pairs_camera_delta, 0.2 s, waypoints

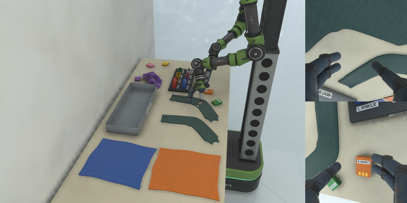R 363 -130 1977, -21 93 31, 24 -26 93, 57, tips 0 -38 145, 12 37 147, -12 37 146. L 260 6 1805, -24 88 41, 47 48 -75, 57, tips 0 38 145, 12 -37 147, -12 -37 146. Base. Camera 1080, -4 -83 -55

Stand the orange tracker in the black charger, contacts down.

R: position x=+4 y=+4 z=+1 rotation rx=+0.2 ry=+4.0 rz=-6.1 grip=+1 thumb thumb_x=+0 thumb_y=+0 thumb_z=+0 index index_x=+0 index_y=+0 index_z=+0 middle middle_x=+0 middle_y=-1 middle_z=+0 | L: position x=+0 y=+0 z=+0 grip=+1 thumb thumb_x=+0 thumb_y=+0 thumb_z=+0 index index_x=+0 index_y=-1 index_z=+0 middle middle_x=+0 middle_y=+0 middle_z=+0 | base forward=+0 left=+0 turn_left=+0.0
